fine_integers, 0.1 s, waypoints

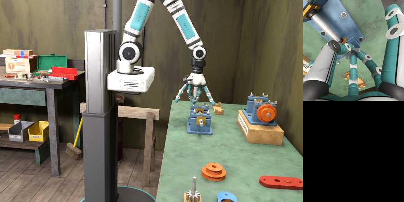R 402 1 126, -3 -1 -100, -1 100 -1, 12, tips 0 -15 146, 90 -29 145, 8 11 146, -9 12 147, -99 -32 141. Base. Camera 340 -1459 528, -11 96 -28, 99 12 4
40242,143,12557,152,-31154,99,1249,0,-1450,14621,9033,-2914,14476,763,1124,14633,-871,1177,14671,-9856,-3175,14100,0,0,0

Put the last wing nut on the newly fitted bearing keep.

40314,136,12285,152,-31340,111,0,0,-854,14324,8965,-2928,14454,560,718,14427,-554,555,14326,-10029,-3229,13957,-13,-67,0
